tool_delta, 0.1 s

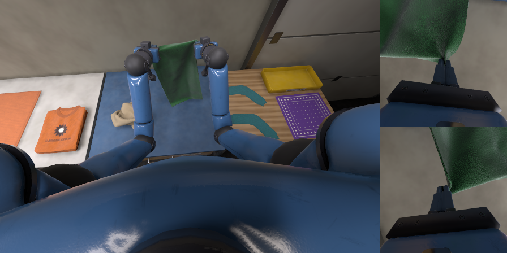R 40 416 606, -26 38 89, -96 0 -28, 4. L -174 416 582, 8 37 92, -100 0 8, 5. Base. Head -6 67. Camera 1679, 0 92 39, 100 0 0

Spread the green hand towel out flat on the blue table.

R501497500501500500496 L501501500499500500498 B500500500
